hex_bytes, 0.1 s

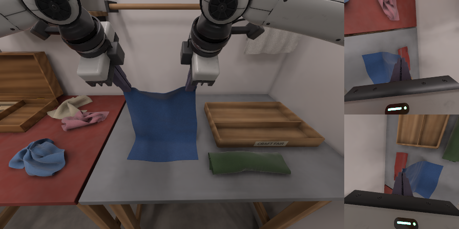R 55 185 392, -7 81 58, 1 58 -81, 2. L -143 186 391, 7 81 58, 0 -58 81, 2. Base. Camera 413, 0 60 80, 100 0 0

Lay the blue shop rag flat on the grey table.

8057F88657F2804800F9F80A81A866800800800FA1800800800
